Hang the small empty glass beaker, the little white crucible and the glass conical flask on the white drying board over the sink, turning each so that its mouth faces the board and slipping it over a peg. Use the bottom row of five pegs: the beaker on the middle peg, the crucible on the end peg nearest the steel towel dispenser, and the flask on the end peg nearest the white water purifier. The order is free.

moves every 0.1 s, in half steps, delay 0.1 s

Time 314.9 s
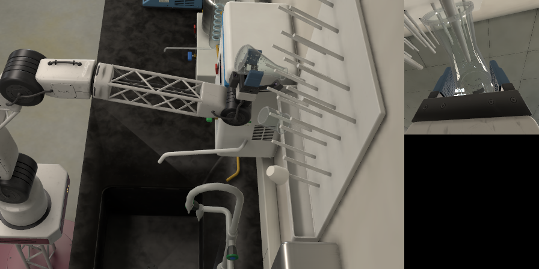C554 R562788518516401500500500600068e398830531

R536520501
R530516500
R522512499
R516512500
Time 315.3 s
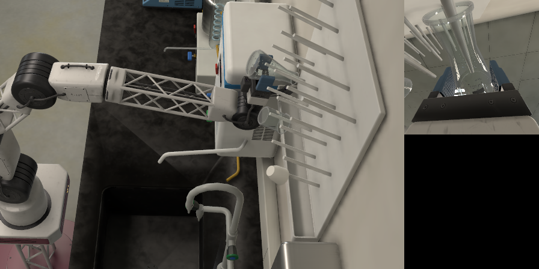C554 R570793518516401500500500600068e407833530

R508504501
hold
hold
hold
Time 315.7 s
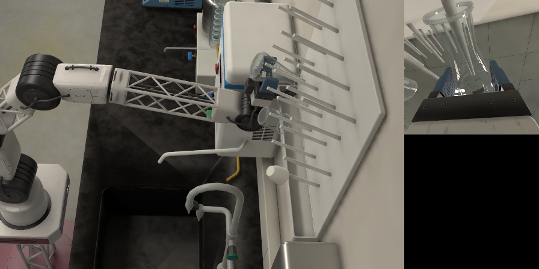C554 R572794518516401500500500600068e408833530

R500500500500500500526
hold
hold
hold
hold
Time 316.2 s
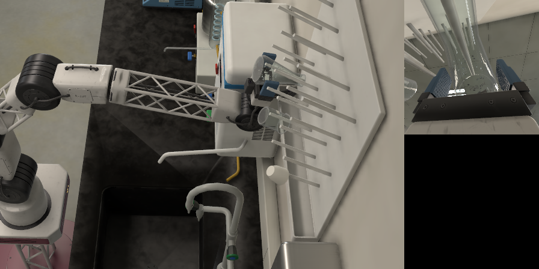C554 R572794518516401500500500600094e408833530

hold
R496500499
R486498500500500498500
R474498500499500494500
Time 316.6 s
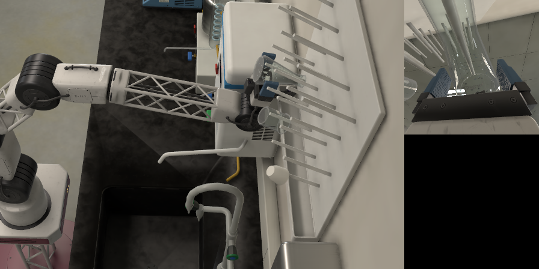C554 R571794518515401500500500600094e407833530

R464500501501500490500
R454502500500500488500
R441502500500500488500
R431498499501500490500
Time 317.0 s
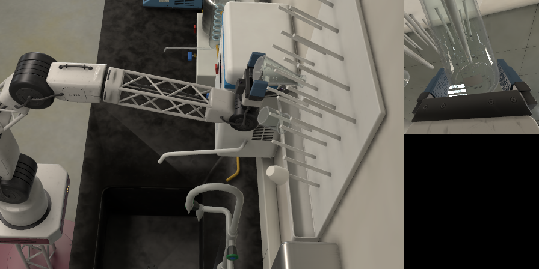C554 R561794518508400500500500600094e401832530

R423494498
R419490499
R417488499
R421492501
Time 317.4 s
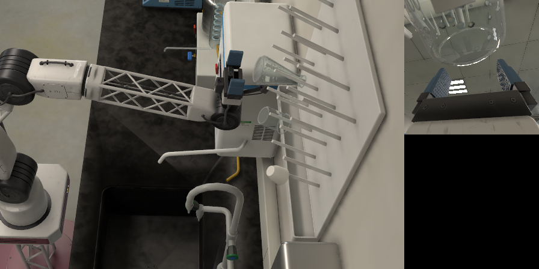C554 R544792518506400500500500600094e386829531

R427490500
R439492500
R450492501
R460494499
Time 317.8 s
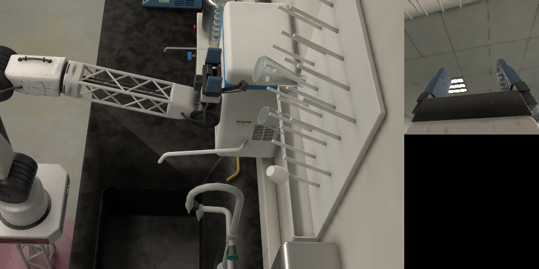C554 R531791518506400500500500600094e373827532

R470494500
R484496500
R492498499
hold
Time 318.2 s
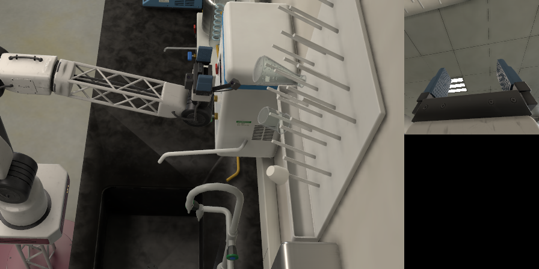C554 R526790518505400500500500600094e369827533

R500500500
hold
hold
hold
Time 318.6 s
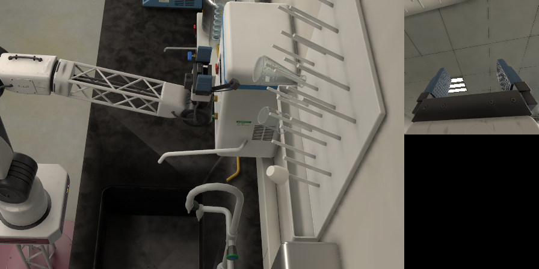C554 R526790518505400500500500600094e368827533

hold
hold
hold
hold
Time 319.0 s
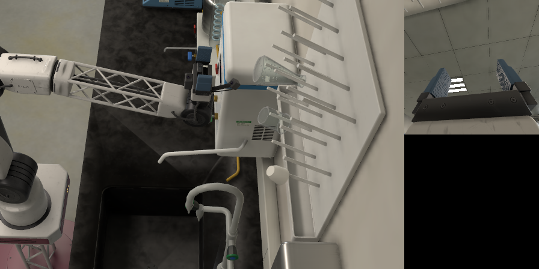C554 R526790518505400500500500600094e368827533

done
